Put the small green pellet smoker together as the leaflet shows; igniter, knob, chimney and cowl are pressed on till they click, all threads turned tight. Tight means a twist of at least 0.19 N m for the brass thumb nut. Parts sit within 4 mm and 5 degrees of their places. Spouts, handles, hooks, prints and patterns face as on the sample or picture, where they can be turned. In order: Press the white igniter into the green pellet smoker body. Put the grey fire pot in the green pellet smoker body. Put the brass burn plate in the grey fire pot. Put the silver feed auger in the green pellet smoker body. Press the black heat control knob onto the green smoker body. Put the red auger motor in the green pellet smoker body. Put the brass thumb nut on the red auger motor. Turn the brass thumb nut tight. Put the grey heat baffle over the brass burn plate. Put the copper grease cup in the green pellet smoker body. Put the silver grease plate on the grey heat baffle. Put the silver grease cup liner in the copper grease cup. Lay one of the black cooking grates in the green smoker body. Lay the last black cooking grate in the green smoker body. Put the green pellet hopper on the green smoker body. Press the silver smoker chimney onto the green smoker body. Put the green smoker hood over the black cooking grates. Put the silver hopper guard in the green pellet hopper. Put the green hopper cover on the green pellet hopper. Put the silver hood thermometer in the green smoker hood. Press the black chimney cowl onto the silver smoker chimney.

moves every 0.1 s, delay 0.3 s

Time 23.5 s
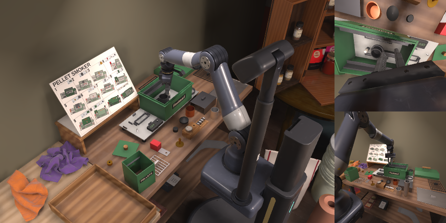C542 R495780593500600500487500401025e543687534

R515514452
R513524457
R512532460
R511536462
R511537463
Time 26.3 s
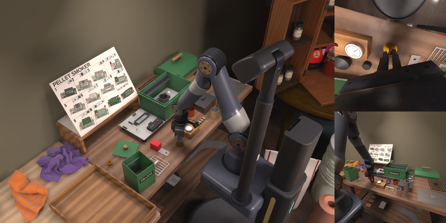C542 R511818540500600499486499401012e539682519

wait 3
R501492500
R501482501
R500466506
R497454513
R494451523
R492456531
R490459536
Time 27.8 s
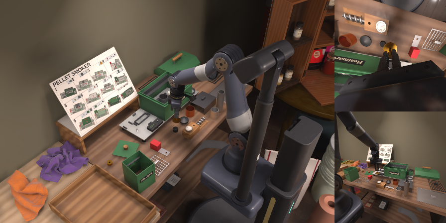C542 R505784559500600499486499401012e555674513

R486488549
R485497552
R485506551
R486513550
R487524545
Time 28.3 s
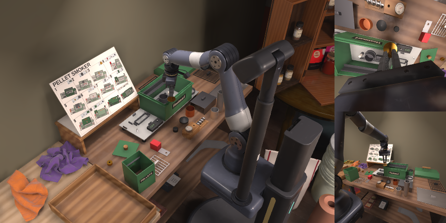C542 R498771584500600499486499401012e548682527

R489533540
R489538537
R490539534
R493532523
R497522512501499501500
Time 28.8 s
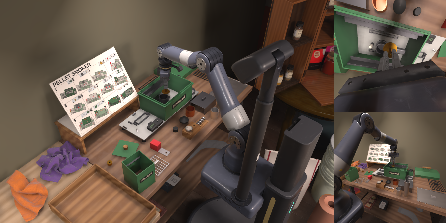C542 R491784609500600499487499401012e538700547

R499510504
hold
hold
R501499499
R501500499
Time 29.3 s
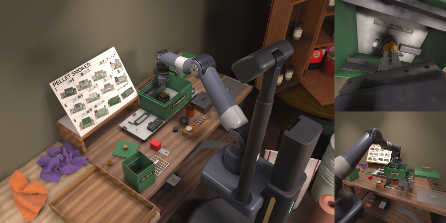C542 R488797618499600499487499401012e535709553

R501502499
R501505499
R501506499
R500506499
hold
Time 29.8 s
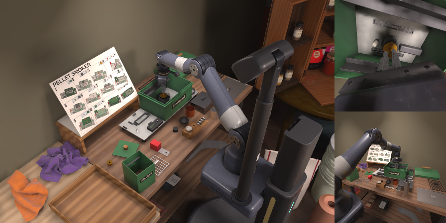C542 R488798618499600499487499401012e534710553

R501501499
hold
R501499500
hold
R501502499
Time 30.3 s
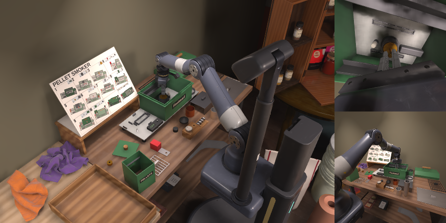C542 R488801618499600499487499401012e534710554

R501506499
R501510499
R501512500
R500511500
R501509500
R501507499
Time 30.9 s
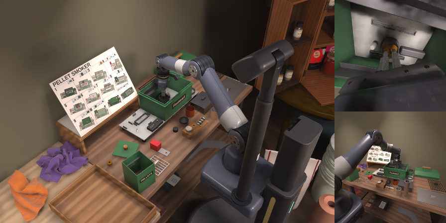C542 R488805618499600499487499401012e533712555

R501505499
hold
hold
R500500500500500500510
R500500500500500500508
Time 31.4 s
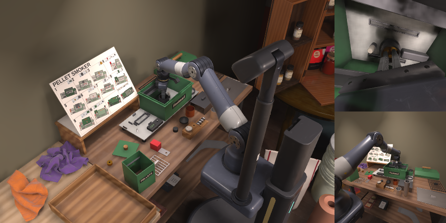C542 R488809618499600499487499401012e533714555

hold
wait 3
R501491499
R502482499
R506467496500498500500
R512455491500494499516
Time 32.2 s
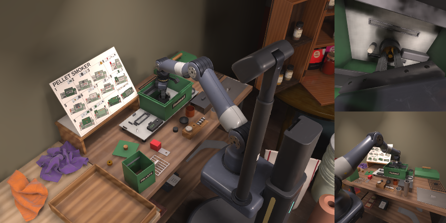C542 R488809618499600499487499401020e533714555

R520452485500489500500
R527458479500485500500
R534466474500482500500
R538474470500479499500
R542485467500477499500
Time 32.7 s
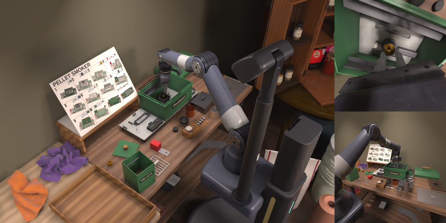C542 R494789614499600499499499400036e541698546

R543496467500476500500
R543507467499477500500
R541515469499478499500
R537525471500479499500
R534533474500481500500
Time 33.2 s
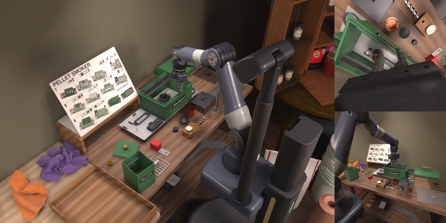C542 R515780597499600500539500408036e555681531

R532538475500482500500
R530539478500484499500
R524543483500487499500
R516544488500491500500
R508534494500495500500
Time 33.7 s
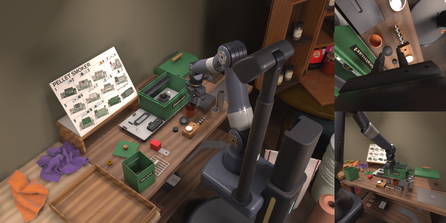C542 R533794583499600500568500427036e561678527

R503522498
R500510499
hold
hold
R501499500
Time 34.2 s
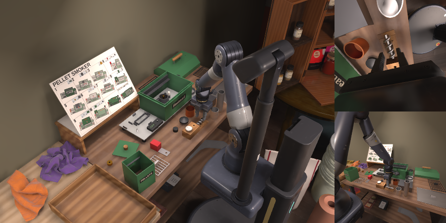C542 R540814577500600499578500438036e559683536

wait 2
R500504500
R499508500500501500500
R499513500
R500515500
R501513500
